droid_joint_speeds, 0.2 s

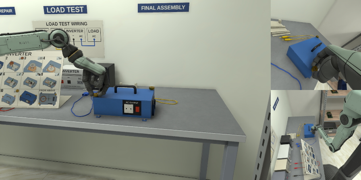R joints 7 1 95 -5 -59 8, 586 -56 107, 0 0 -100, 97 -24 0, 14, tips 14 37 148, 31 68 149, 8 72 150, -13 52 67. Torso joints 831. Base. Camera 475 -902 381, 31 90 -30, 95 -33 0

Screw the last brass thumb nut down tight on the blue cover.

[-0.32, 0.05, -0.04, -0.85, -0.28, 1.44, 1.00, 0.010, 0.000, -0.001, 0.000, 0.000, 0.000, 0.000, 0.000, 0.000, 0.000, 0.000, 0.000, 0.000, 0.000, 0.000, 0.00]
